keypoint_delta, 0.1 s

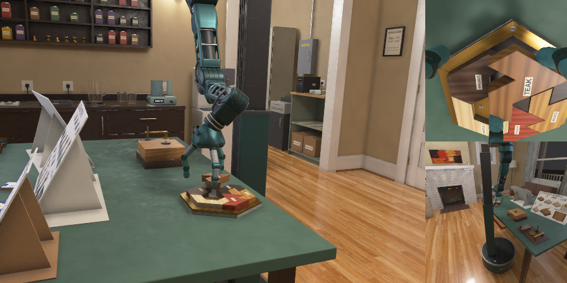R -9 322 1060, -2 100 1, 99 2 -17, 101, tips 0 -61 152, 48 27 153, -52 30 152. Base. Camera 386, 1 20 98, 100 -3 0

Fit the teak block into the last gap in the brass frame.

R500502500515501498485500502t500500500i493496499m508495500 B500500500
